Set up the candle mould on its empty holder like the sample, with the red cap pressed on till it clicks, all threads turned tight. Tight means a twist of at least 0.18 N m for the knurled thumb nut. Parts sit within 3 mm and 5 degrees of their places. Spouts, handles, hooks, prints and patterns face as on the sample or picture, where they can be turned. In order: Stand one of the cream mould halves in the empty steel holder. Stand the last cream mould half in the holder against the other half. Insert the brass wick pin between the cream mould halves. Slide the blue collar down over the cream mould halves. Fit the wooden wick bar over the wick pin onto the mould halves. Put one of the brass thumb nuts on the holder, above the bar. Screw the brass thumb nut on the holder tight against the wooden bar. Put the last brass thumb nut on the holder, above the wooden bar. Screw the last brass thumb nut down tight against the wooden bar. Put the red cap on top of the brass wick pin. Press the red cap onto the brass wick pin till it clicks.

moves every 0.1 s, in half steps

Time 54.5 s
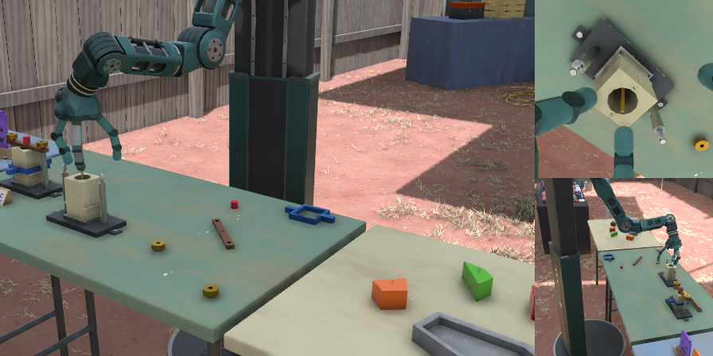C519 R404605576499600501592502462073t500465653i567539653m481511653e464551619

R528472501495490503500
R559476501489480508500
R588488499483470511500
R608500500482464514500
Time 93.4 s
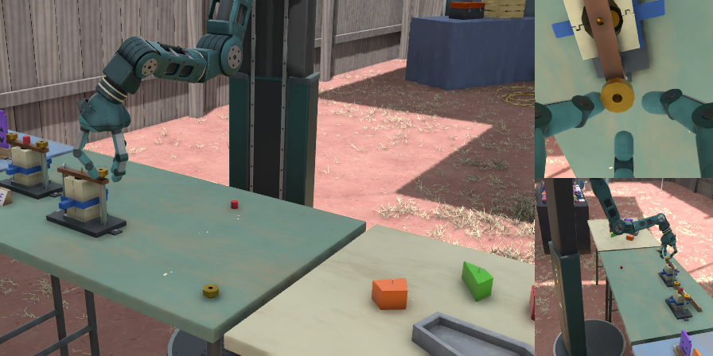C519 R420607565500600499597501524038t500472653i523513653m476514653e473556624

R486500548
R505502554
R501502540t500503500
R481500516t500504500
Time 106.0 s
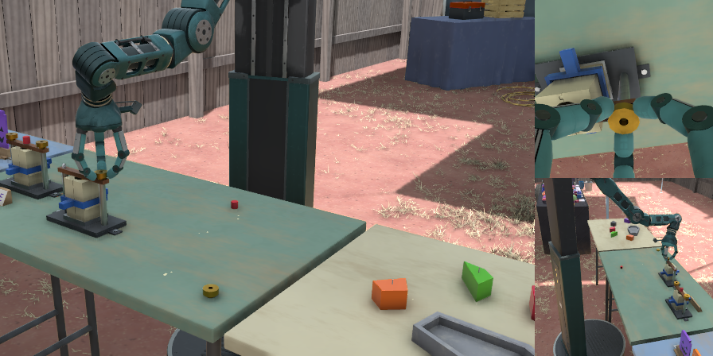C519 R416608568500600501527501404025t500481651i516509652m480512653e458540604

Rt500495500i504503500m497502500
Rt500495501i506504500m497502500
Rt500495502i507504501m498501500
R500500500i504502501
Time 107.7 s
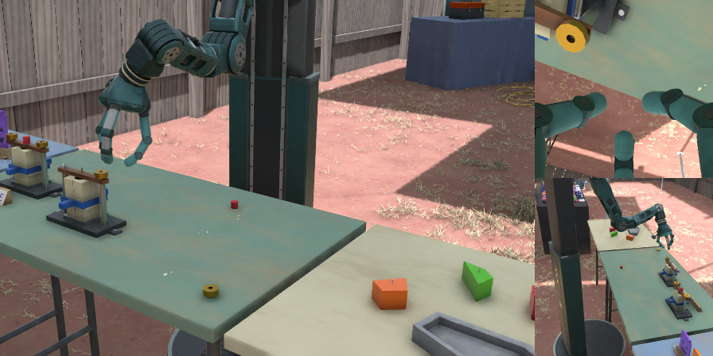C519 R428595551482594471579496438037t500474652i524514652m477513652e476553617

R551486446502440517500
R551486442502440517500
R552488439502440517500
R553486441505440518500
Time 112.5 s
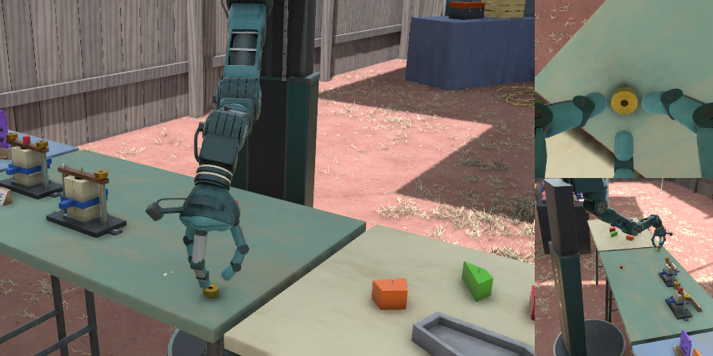C519 R478630497500600500528500596037t500474652i524514652m477513652e487572581

hold
hold
hold
R498508501500498500500
R498516501
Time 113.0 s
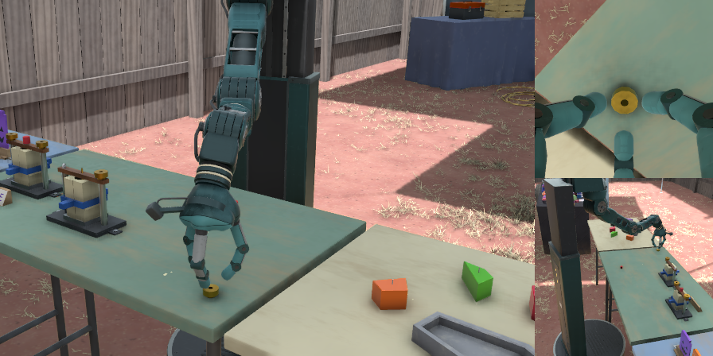C519 R478630498500600500528500596037t500474652i524514652m477513652e487572581

R498524501
R500528500
R500526500
R500520500
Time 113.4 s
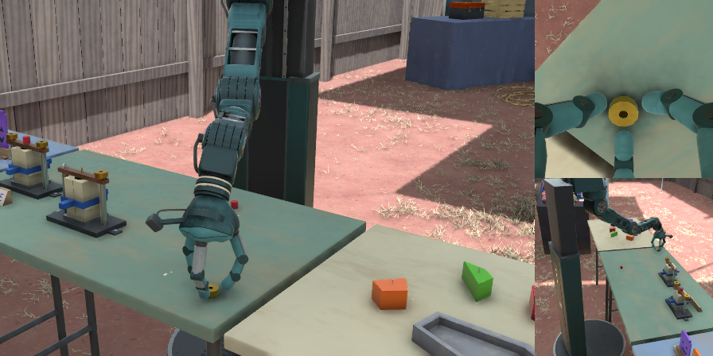C519 R478635498500600500528500596037t500474652i524514652m477513652e487572580

R500510500499500498500
hold
hold
hold
Rt500505500i496498500m504498500
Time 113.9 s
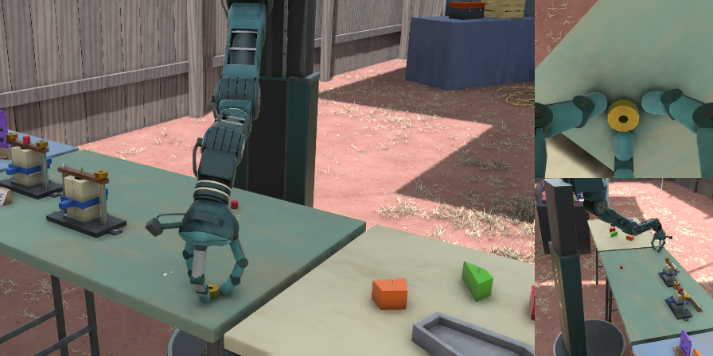C519 R478637498500600500528500596037t500474652i524514652m477513652e486572580

hold
Rt500505500i496498500m504498500
Rt500505500i496498500m504498500
Rt500505500i496498500m504498500
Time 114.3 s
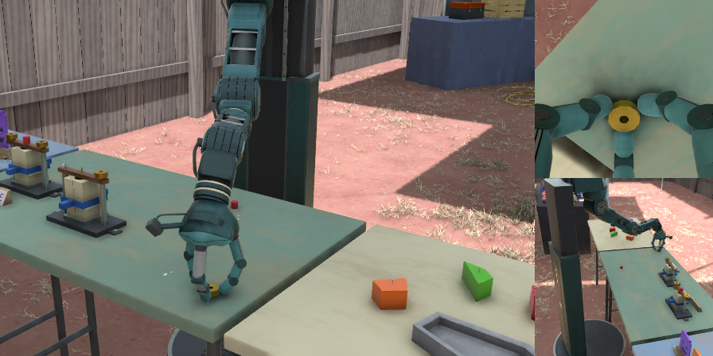C519 R478637498500600500528500596027t500480652i520511652m481511652e486572580

Rt500505500i496498500m504498500
Rt500501499i498499499m502499499
Rt500505497i493496496m507496496
Rt500509496i488493494m512493494
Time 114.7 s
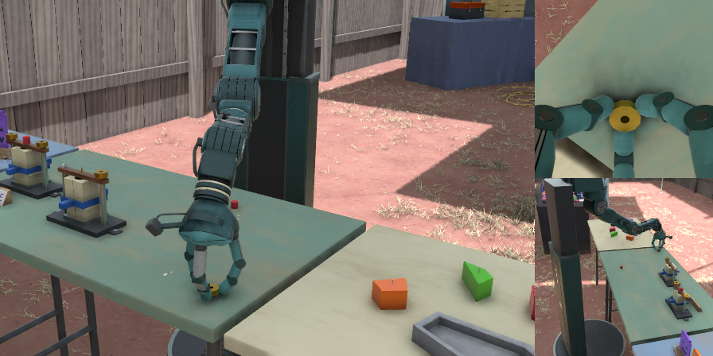C519 R478637498500600500528500596024t500481652i518510652m482510653e486572580

Rt500511495i487492493m514492493
Rm514492493
hold
hold
R500498500
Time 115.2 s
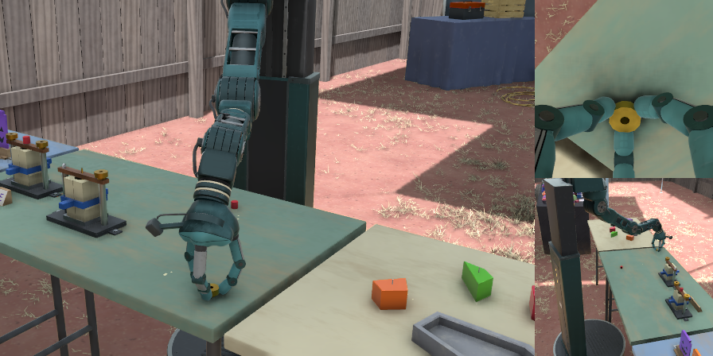C519 R478637498500600500528500596022t500482652i517510652m483510652e486572580

R500490500e499488498
R500478500e501474497
R500464500e501462497
R500454500e500456500
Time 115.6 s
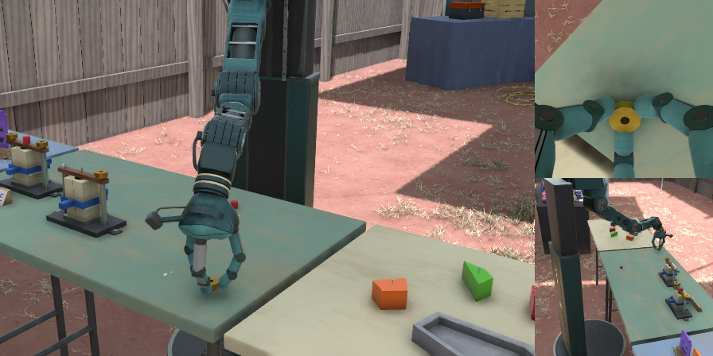C519 R478632498500600500528500596022t500482652i517510652m483510652e486568580

R500446500e500454500
R500442500e500454500
R501446502e500456500
R500452500e500454500
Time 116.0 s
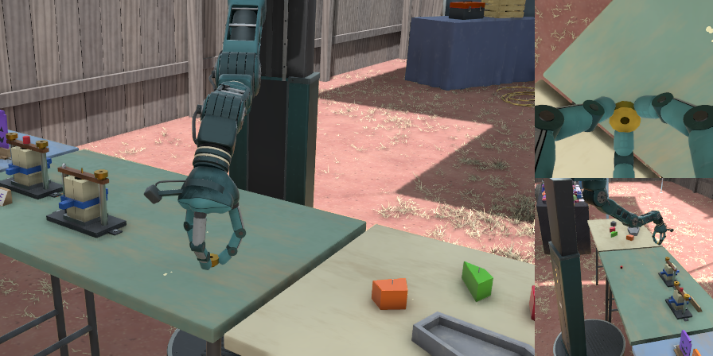C519 R478621498500600500528500596022t500482652i517510652m483510652e486558581

R500456500e499454498
R500454500e499454498
R500454500e500454500
R500454500e500454500
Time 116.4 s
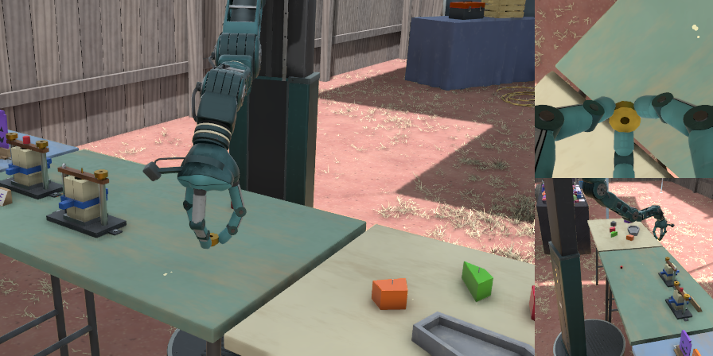C519 R478611498500600500528500596022t500482652i517510652m483510652e486549580

R498456501e500454500
R500454500e500454500
R500454500e500454500
R500454500e500454500
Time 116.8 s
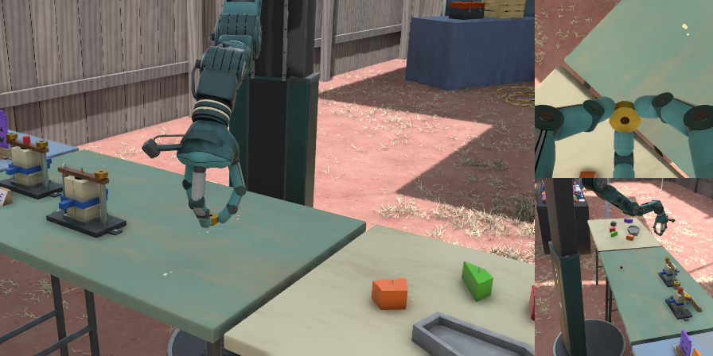C519 R478602498500600500528500596022t500482652i517510652m483510652e486539580

R500454500e500454500
R500454500e500454500
R500456500e500454500
R500464500e499454498
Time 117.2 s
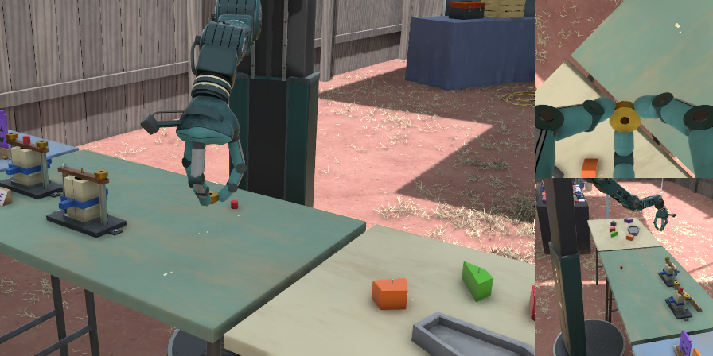C519 R478593498500600500528500596022t500482652i517510652m483510652e486529580

R501476502e499460498
R501488502e498480496
Ri488494494m514491492
hold
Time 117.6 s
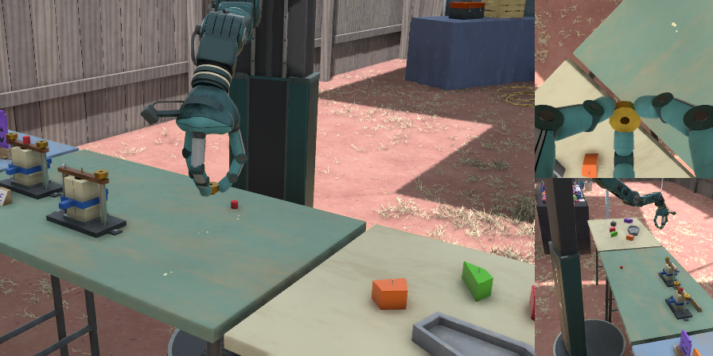C519 R478590498500600500528500596022t500482652i517510652m483510652e486524580

hold
hold
R487498514496504502500
R470498529490510503500
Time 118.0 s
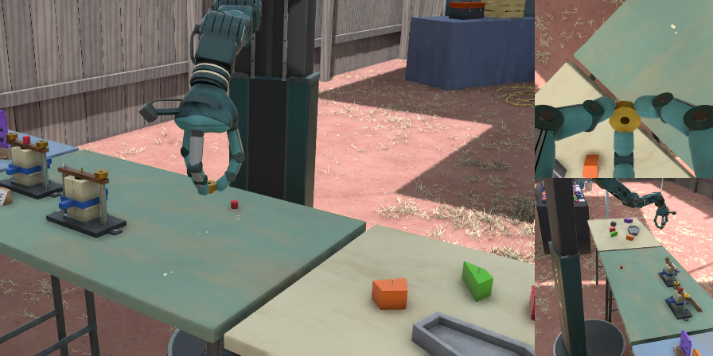C519 R476589499500600498529502596022t500482652i517510652m483510652e486526582

R451502553482516505500i488494494m513491493
R436502567478522505500
R425504582476526506500
R422504584474528507500i488494495m513491493
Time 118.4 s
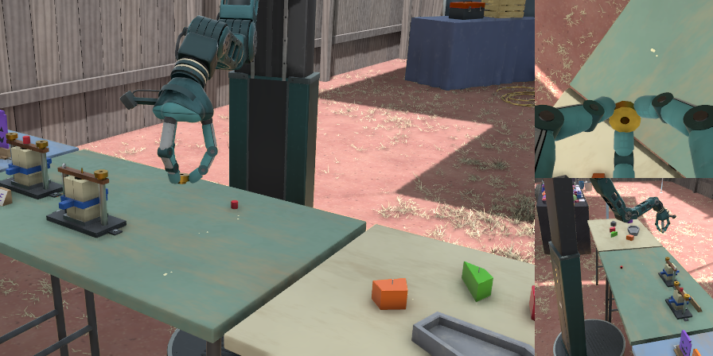C519 R463590513494598482544518588022t500482652i517510652m483510652e484545600

R420504584476528506500i488494495m513491493
R421504582479528504500i488494495m513491493
R418506581483528502500i487494494m513491493
R418506581486528503500i487494494m513491493
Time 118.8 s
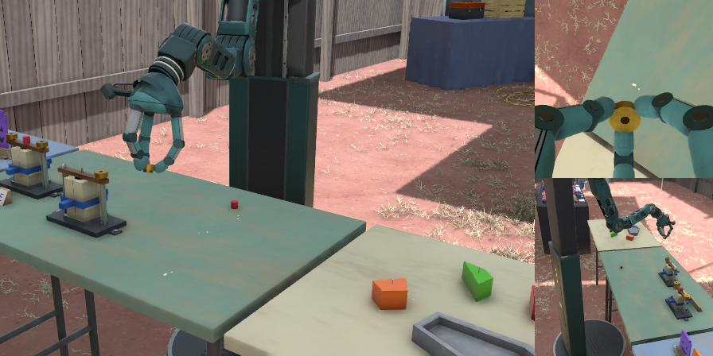C519 R446591530487594470560532574022t500482652i517510652m483510652e482556620

R418506581491528500500i487494494m513491493
R419506583495528498500i487494494m513491493
R419506583500528496500i487494494m513491493
R418508581503528494500i487494494m513491493
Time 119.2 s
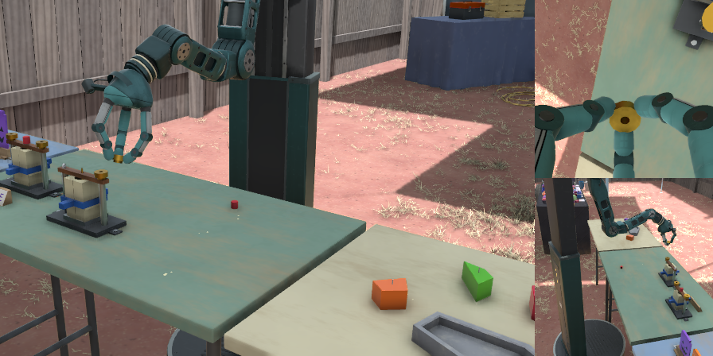C519 R429592547483594470574532559022t500482652i517510652m483510652e481559631

R417508579507528492500i487494494m513491493
R417508579511528490500i487494494m513491493
R417506579514528488500i487494494m513491493
R419508578517530485500i487494494m513491493
